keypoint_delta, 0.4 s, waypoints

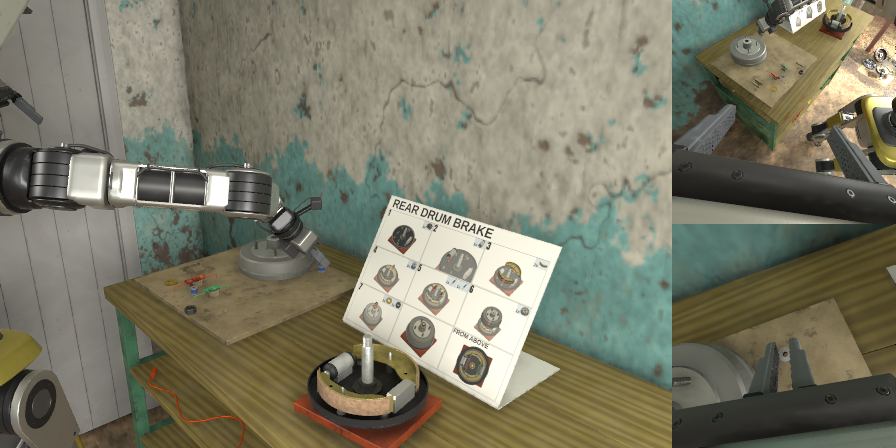R -46 575 1353, 52 77 35, 56 0 -83, 14. L -728 242 1389, 74 64 -20, -33 9 -94, 110. Base. Camera 631, -1 34 94, 100 2 0

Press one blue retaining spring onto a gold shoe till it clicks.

R500476500508500488492500512 L499500501 B500500500
